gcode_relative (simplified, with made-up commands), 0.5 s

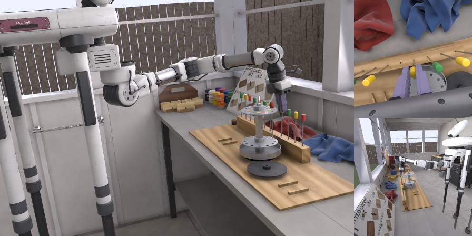R 863 -99 1029, 18 0 -98, 0 -100 0, 13. Base. Camera 111 -1238 1376, 25 93 -26, 96 -28 -8

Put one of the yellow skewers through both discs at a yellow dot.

G91 G1 X-0.2 Y-0.1 Z83.8 A0.0 B0.0 C0.0 S7.6
